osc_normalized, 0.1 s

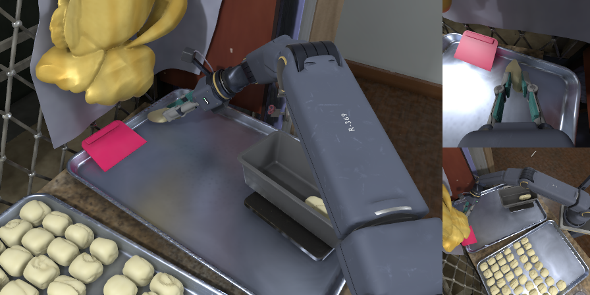R 770 75 50, 39 68 -62, 87 -50 0, 20. Camera 29 221 600, 71 -26 -66, -30 -95 5

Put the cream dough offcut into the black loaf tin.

[-0.010, -0.017, 0.031, 0.000, 0.000, 0.000, 0.59]
